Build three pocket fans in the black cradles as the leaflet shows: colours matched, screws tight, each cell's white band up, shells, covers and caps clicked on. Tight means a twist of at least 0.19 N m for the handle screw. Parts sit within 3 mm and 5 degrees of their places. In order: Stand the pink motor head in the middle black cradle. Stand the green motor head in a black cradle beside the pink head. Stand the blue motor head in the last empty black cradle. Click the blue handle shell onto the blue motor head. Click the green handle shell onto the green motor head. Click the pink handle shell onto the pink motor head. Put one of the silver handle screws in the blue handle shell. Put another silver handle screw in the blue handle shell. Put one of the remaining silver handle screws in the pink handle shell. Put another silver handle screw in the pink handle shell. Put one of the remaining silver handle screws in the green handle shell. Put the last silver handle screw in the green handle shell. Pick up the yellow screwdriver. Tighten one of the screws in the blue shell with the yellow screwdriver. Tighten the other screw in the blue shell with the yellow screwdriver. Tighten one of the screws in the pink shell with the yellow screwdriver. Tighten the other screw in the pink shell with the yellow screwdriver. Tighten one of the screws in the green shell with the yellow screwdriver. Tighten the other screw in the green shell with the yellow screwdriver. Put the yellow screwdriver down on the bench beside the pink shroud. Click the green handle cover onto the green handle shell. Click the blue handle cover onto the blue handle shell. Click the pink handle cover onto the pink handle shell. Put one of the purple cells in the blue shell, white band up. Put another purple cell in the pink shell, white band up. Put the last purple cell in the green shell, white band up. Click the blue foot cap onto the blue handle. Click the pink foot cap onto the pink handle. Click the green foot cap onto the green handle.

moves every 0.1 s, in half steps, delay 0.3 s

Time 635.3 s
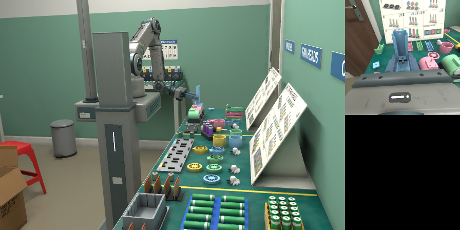C514 R535590720595526480480499402046e469489749

hold
hold
hold
R502500500
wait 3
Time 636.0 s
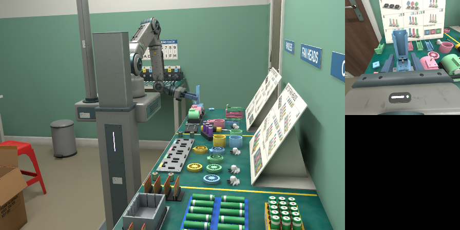C514 R535589720594526480479499402046e470488749

R478490503
R459482512502500502500
R452478535509496509500
R462484558521494519500e486432458
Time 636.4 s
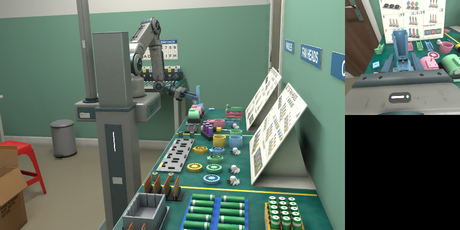C514 R534589720594526480479499402046e469488748

R479494580532494530500e506422441
R494504590540494537500
R509510592542494542500
R521510588543496546500
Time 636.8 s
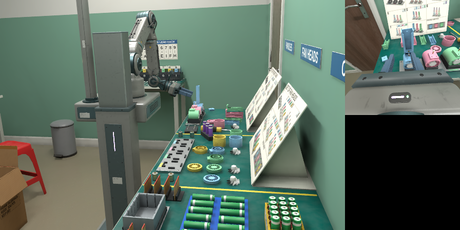C514 R526586731591540488482510402046e465475741

R537508578539496549500
R549508572536496552500
R561508560532496552500
R568506553530494552500
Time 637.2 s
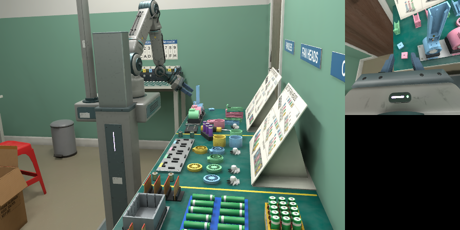C514 R530588749573568506478532408046e473463727

R577504542523490551500
R580504535519486552500
R584504535513480551500
R585504530507476548500
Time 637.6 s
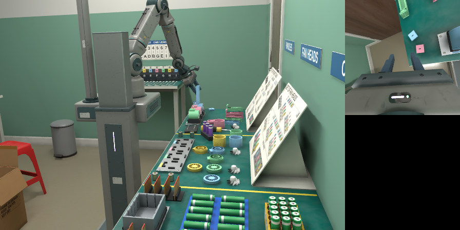C514 R543589761544587523467540414046e486462717

R590504520498472543500
R594506507493470537500
R593510489486472532500
R591516473482476529500
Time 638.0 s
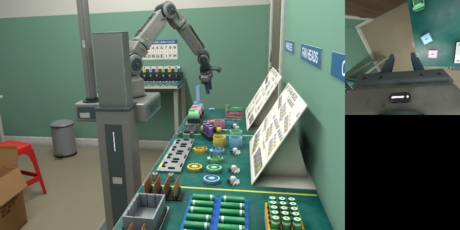C514 R561590767508594532469533411046e497474722

R584520452477482525500
R577522431475488522500
R562524427478494515500
R551526432483498510500
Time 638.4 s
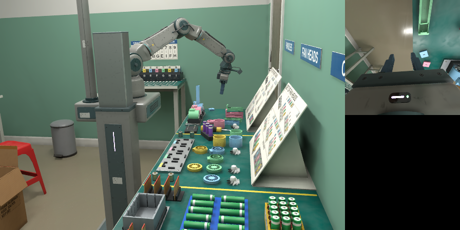C514 R580593762483597518479515403046e516498723

R532534453489500506500
R514538472494502503500
R503526490
hold
